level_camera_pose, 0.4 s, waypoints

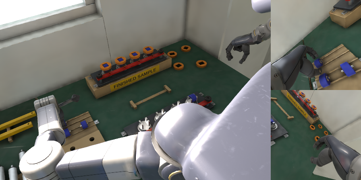R 417 608 832, 0 100 -1, -71 0 71, 34, tips 15 22 125, 24 71 126, 6 71 125, -10 40 66, -21 39 59. L -387 723 609, 1 100 0, 49 0 -87, 44, tips 15 -17 124, 23 -76 126, 6 -76 125, -10 -40 66, -22 -39 59. Base. Camera 760, -6 68 73, 100 8 0
R604652458500600499429500571034t500500500i500500500m500500500r500500500l500500500 L403681402501600500549500413044t500500500i500500500m500500500r500500500l500500500 B500500500

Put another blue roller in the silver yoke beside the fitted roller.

R604652458500600499429500571035m501499500 L403683402500600500550500413043t499499500r500500499l500500499
